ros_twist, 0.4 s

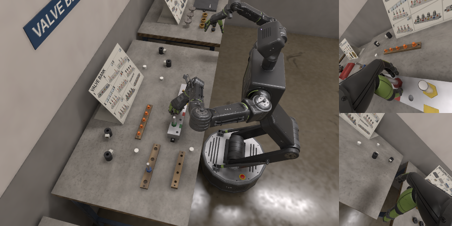R 334 -473 218, -1 0 -100, 100 0 -1, 96, tips 15 -12 123, 23 106 124, 6 106 125, -10 40 66, -21 39 60. L 454 160 70, 1 0 -100, -80 -60 -1, 38, tips 15 -21 124, 24 -73 126, 6 -74 126, -10 -41 66, -21 -39 59. Base. Camera 281 1034 1212, 15 -59 -80, -97 -24 -1

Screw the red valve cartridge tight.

right_twist: {linear: {x: 0.000, y: 0.001, z: 0.000}, angular: {x: 0.00, y: 0.00, z: 0.00}}
right_gripper: {position: 0.096}
right_thumb: {thumb_x: 0.000, thumb_y: 0.000, thumb_z: 0.000}
right_index: {index_x: 0.000, index_y: 0.000, index_z: 0.000}
right_middle: {middle_x: 0.000, middle_y: 0.000, middle_z: 0.000}
right_ring: {ring_x: 0.000, ring_y: 0.000, ring_z: 0.000}
right_little: {little_x: 0.000, little_y: 0.000, little_z: 0.000}
left_twist: {linear: {x: -0.001, y: -0.003, z: 0.000}, angular: {x: 0.01, y: 0.01, z: 2.05}}
left_gripper: {position: 0.038}
left_thumb: {thumb_x: 0.000, thumb_y: 0.000, thumb_z: 0.000}
left_index: {index_x: 0.000, index_y: 0.000, index_z: 0.000}
left_middle: {middle_x: 0.000, middle_y: 0.000, middle_z: 0.000}
left_ring: {ring_x: 0.000, ring_y: 0.000, ring_z: 0.000}
left_little: {little_x: 0.000, little_y: 0.000, little_z: 0.000}
cmd_vel: {linear: {x: 0.000, y: 0.000}, angular: {z: 0.000}}
